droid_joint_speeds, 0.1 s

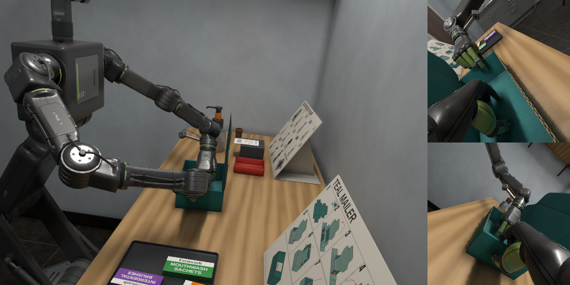R joints 49 33 -60 66 121 -65 -87, 495 -92 851, -2 42 -91, -5 91 42, 6, tips 15 34 123, 19 61 125, 6 48 66, -10 43 56, -22 42 51. L joints 57 26 -74 73 91 -55 -52, 497 42 817, 0 -1 -100, -7 100 -1, 27, tips 17 -16 124, 15 -74 124, 6 -43 73, -10 -40 65, -22 -39 59. Torso joints 458. Base. Camera 634 -1111 1394, -8 94 -32, 99 12 8

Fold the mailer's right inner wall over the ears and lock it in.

[-0.22, 0.01, 0.25, -0.08, 0.25, -0.02, -0.31, 1.00, 0.000, 0.000, 0.000, 0.000, 0.000, 0.000, 0.000, 0.000, 0.000, 0.000, 0.000, 0.000, 0.000, 0.000, 0.000, 0.00, 0.00, 0.00, 0.00, 0.00, 0.00, 0.00, 0.71, 0.000, 0.000, 0.000, 0.000, 0.000, 0.000, 0.000, 0.000, 0.000, 0.000, 0.000, 0.000, 0.000, 0.000, 0.000, 0.000, 0.000, 0.000, 0.00]
